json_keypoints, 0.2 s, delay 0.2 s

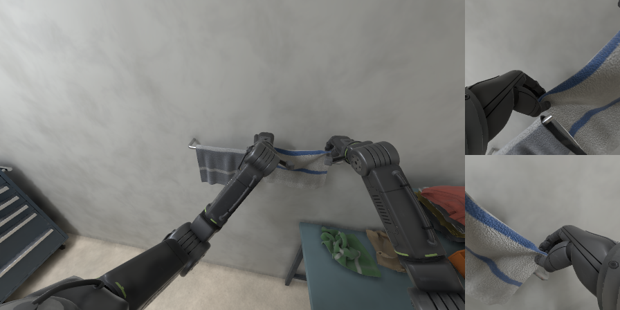R 709 -117 1297, 49 10 -87, 85 17 50, 4, tips 14 34 103, 17 50 105, 3 52 105, -11 46 102, -23 48 92. L 672 92 1295, 60 8 -79, -79 -10 -61, 3, tips 14 -34 103, 17 -49 105, 3 -49 104, -11 -49 101, -24 -46 92. Base. Head 20 34. Camera 139 30 1629, 77 28 -57, 34 -94 0
{"right": {"points": [650.3, -128.3, 1401.1, 699.1, -118.9, 1291.2, 719.4, -114.8, 1303.2], "thumb": [13.9, 34.3, 102.7], "index": [17.4, 49.8, 104.8], "middle": [3.3, 51.6, 105.3], "ring": [-10.5, 46.2, 102.3], "little": [-23.1, 48.0, 92.0]}, "left": {"points": [599.7, 81.8, 1390.5, 663.2, 90.6, 1288.4, 681.2, 92.9, 1302.3], "thumb": [13.7, -33.5, 103.2], "index": [17.3, -48.9, 105.2], "middle": [3.3, -48.9, 104.1], "ring": [-10.5, -48.7, 101.5], "little": [-23.5, -46.2, 91.6]}, "base": [0.0, 0.0, 0.000], "head": [0.352, 0.602]}

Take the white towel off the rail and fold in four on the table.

{"right": {"points": [601.8, -137.4, 1407.8, 673.8, -122.9, 1312.4, 688.3, -120.0, 1325.8], "thumb": [14.2, 43.1, 99.7], "index": [17.1, 43.4, 102.7], "middle": [3.3, 48.0, 103.5], "ring": [-10.5, 45.7, 102.1], "little": [-23.1, 47.5, 92.0]}, "left": {"points": [565.7, 76.2, 1407.1, 638.8, 86.4, 1312.0, 653.4, 88.3, 1325.5], "thumb": [14.6, -44.2, 99.1], "index": [17.0, -40.8, 102.2], "middle": [3.5, -47.7, 103.7], "ring": [-10.5, -49.0, 101.8], "little": [-23.4, -46.2, 91.6]}, "base": [-0.1, 0.0, 0.000], "head": [0.350, 0.604]}
